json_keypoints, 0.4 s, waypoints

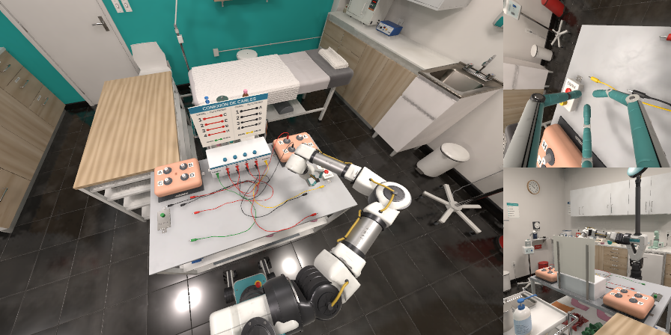R 514 -529 102, 0 -64 -77, 15 76 -63, 26, tips 0 -19 199, 17 10 200, -17 10 200. Base. Camera 145 -30 974, 53 -14 -84, -27 -96 0
{"arm": {"points": [513.2, -452.5, 193.9, 510.2, -547.1, 116.5, 517.0, -511.9, 87.2], "thumb": [0.0, -19.5, 199.4], "index": [16.9, 10.0, 199.7], "middle": [-16.9, 9.8, 199.5]}, "base": [0.0, 0.0, 0.000]}

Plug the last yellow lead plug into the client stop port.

{"arm": {"points": [485.2, -438.3, 121.7, 486.2, -544.9, 61.9, 485.9, -514.8, 26.4], "index": [16.5, 10.7, 199.7], "middle": [-16.3, 9.8, 199.4]}}
